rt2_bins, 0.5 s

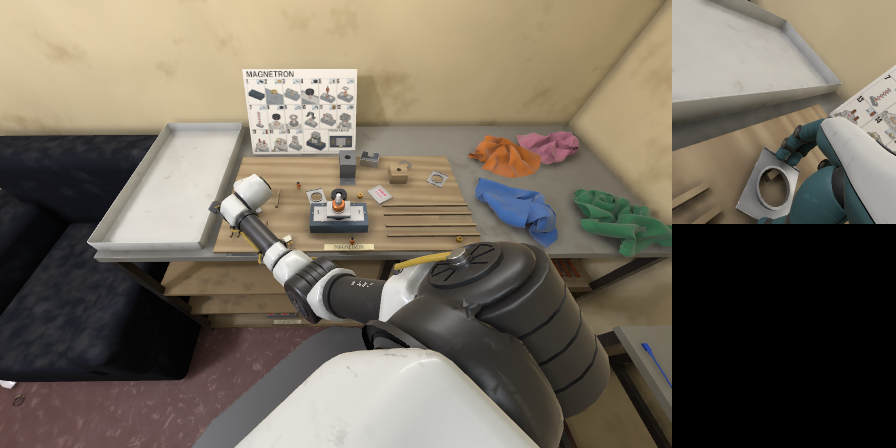R 662 -197 35, 18 -3 -98, 97 -16 18, 60, tips 14 6 124, 24 80 125, 6 83 125, -10 40 66, -21 39 59. Base. Head -41 53. Camera 49 -51 677, 45 -39 -80, -65 -76 0

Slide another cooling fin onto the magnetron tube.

0 128 128 129 128 128 128 150 129 141 127 127 125 127 128 121 126 128 128 124 128 129 126 128 128 128 128 128
